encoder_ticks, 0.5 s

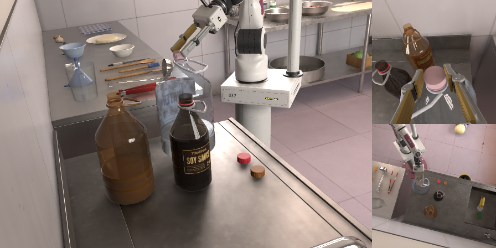R joints -5 -3 125 -81 29 -81, 545 -82 359, 74 -41 -53, -48 -88 0, 42. Camera 1620 459 674, -80 -41 -44, -42 91 -8
1986,2008,3476,1129,2376,1127,42

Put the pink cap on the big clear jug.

1881,2107,3362,1251,2655,1210,29
